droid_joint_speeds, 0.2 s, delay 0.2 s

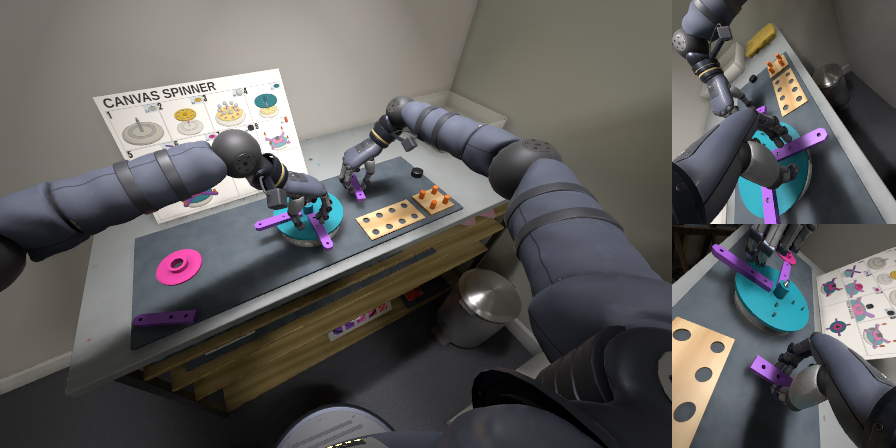R joints 85 37 -90 49 125 -76 -79, 644 -264 898, 0 -1 -100, 9 100 -1, 18, tips 15 30 124, 24 63 125, 7 62 125, -10 41 60, -21 41 54. L joints 89 17 -89 90 91 -54 -4, 509 -96 948, 0 0 -100, -23 97 0, 31, tips 15 -24 125, 24 -70 125, 7 -70 125, -10 -40 64, -21 -39 59. Torso joints 646. Base. Camera 126 -26 1357, 64 -22 -74, -32 -95 0

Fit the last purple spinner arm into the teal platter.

[0.11, 0.33, -0.08, 0.70, -0.26, 0.57, 1.01, 0.97, 0.000, 0.000, 0.000, 0.000, 0.000, 0.000, 0.000, 0.000, 0.000, 0.000, 0.000, 0.000, 0.000, 0.000, 0.000, 0.08, 0.66, -0.11, 0.80, -0.62, -0.07, 1.09, 0.67, 0.000, 0.000, 0.000, 0.000, 0.000, 0.000, 0.000, 0.000, 0.000, 0.000, 0.000, 0.000, 0.000, 0.000, 0.000, 0.013, 0.000, 0.000, 0.00]
